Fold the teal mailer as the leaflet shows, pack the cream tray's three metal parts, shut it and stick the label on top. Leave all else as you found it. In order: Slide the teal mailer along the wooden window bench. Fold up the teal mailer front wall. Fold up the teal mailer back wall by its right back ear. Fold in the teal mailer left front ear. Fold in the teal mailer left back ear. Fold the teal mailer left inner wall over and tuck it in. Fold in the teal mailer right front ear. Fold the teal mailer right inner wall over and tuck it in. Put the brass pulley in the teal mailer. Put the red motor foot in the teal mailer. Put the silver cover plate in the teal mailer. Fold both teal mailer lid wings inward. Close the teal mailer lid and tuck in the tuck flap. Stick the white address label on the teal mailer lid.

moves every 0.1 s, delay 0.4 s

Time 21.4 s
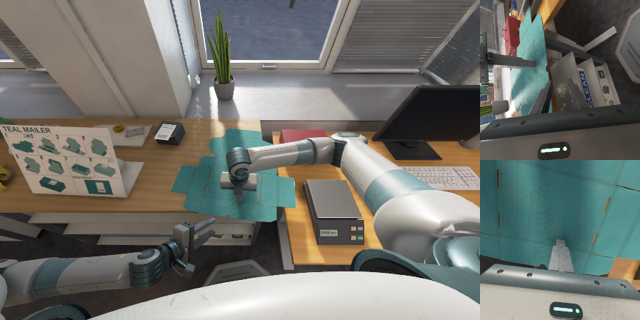C552 R497671324500600501600500492000e581602335 L472673301550564558491571430040e356616249 E491552

hold
hold
hold
R501491504500503500500
R502480511500506500500
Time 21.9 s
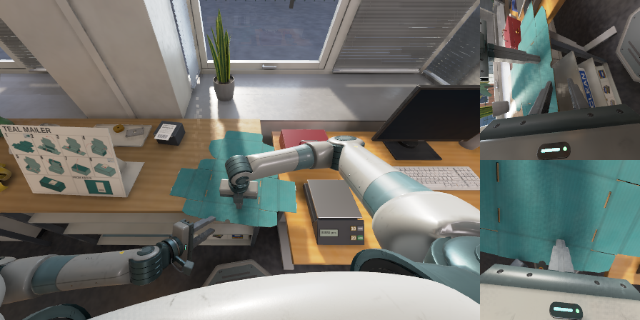C552 R497671319500600500600500492000e580604335 L471673302550564558491571430040e355616250 E491552

R502478528500507500500
R502484541e506480508
R502495543e505483507
R501502536 L501500501
R501508524 L502500509500501500500
R501512514 L502499519
R502515507 L502496525
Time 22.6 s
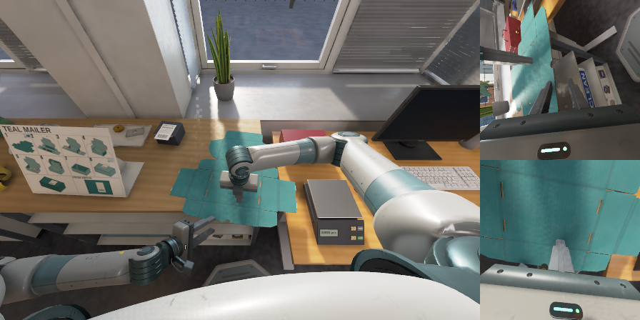C552 R498666328501600500599499486000e582599337 L471673302550564558491571430040e355616250 E491552

R502515504 L502491525500501500500e501489524
R501511502 L502482519
L502475513499501500485
L503474514495500500500
L504477519490500501490
